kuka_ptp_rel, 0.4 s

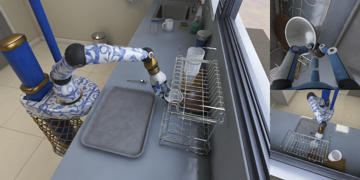R joints 32 45 66 94 -71 57 -108, 647 64 986, 45 -12 -88, -85 25 -47, 0, tips 0 -10 146, 2 5 144, -5 4 145. Torso joints 506. Camera 671 -597 1660, -20 68 -70, 97 26 -3

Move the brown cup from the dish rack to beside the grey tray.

PTP_REL {A1 6.61, A2 -0.63, A3 9.91, A4 4.33, A5 -1.01, A6 5.15, A7 1.46}
GRIP(22.0)
